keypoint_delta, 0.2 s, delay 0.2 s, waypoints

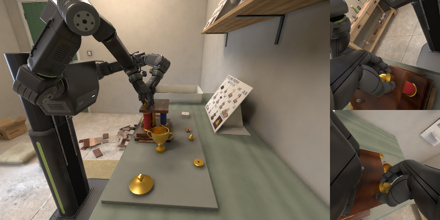R -91 246 680, 0 100 0, 68 0 -73, 19, tips 13 25 104, 20 56 105, 5 57 105, -9 35 47, -18 35 43. L -83 247 791, 0 100 -1, 60 0 80, 17, tips 15 -25 104, 21 -53 105, 5 -56 105, -9 -36 47, -18 -35 43. Base. Camera 440, 0 37 93, 100 0 0

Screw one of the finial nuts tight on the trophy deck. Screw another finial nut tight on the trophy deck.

R500500499497501504503501497t500499500i500501500m500501500r500501500l500500500 L501500499502500503497500495t500501500i500499500m500499500r500500500l500501501 B501499499
